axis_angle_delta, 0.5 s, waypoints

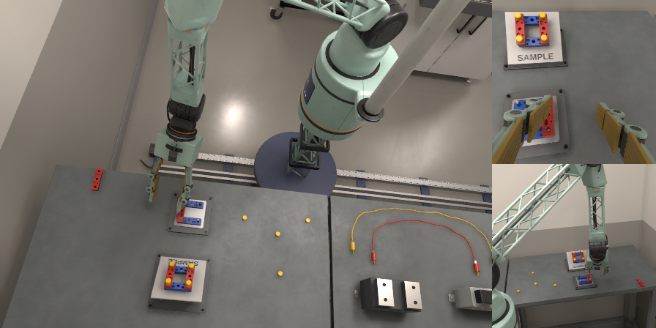R 602 521 85, 14 59 -80, 97 -24 -1, 84. Base. Camera 443 903 1226, -7 -43 -90, -99 -8 12

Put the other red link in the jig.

position: 11.9 -3.2 -0.3; rotation: -0.01 -0.02 -1.00 34.0; gripper: 9.8
base: 0.0 0.0 0.0
